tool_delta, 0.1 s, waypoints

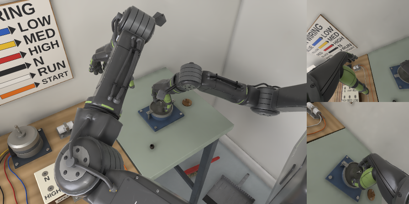R 32 642 619, 0 100 0, -67 0 75, 21, tips 14 22 124, 14 72 125, 6 45 62, -10 43 56, -22 42 51. L -105 434 537, 0 100 0, 76 0 -65, 96, tips 15 12 123, 21 -106 124, 4 -106 125, -13 -107 122, -28 -104 102. Base. Camera 693, 0 71 70, 100 0 0

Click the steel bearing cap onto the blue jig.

R500500498499500501506t500495500i500505500m500500500r500500501l500500500 L500499501 B500500500
